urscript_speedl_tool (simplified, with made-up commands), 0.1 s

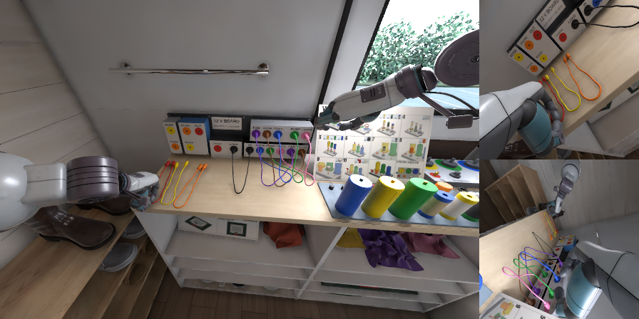R 279 201 445, 6 77 64, -100 1 8, 14, tips 24 34 133, 26 82 136, 9 54 93. L -318 450 366, -21 98 2, -9 0 -100, 0, tips 24 -50 133, 28 -67 134, 9 -55 79. Base. Head 0 35. Camera 453, 0 58 81, 100 0 0

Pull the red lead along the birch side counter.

right: speedl(in_tool([0.000, 0.000, 0.000, 0.00, 0.00, 0.00]), a=5)
right: rq_move(225)
right: set_thumb([0.000, 0.000, 0.000])
right: set_index([0.000, 0.000, 0.000])
right: set_middle([0.000, 0.000, 0.000])
left: speedl(in_tool([-0.028, -0.017, -0.089, 0.00, 0.00, 0.00]), a=5)
left: rq_move(254)
left: set_thumb([-0.009, 0.004, 0.006])
left: set_index([0.000, 0.000, 0.000])
left: set_middle([0.000, 0.000, 0.000])
set_base([0.000, 0.000, 0.00])
set_head([0.00, 0.00])
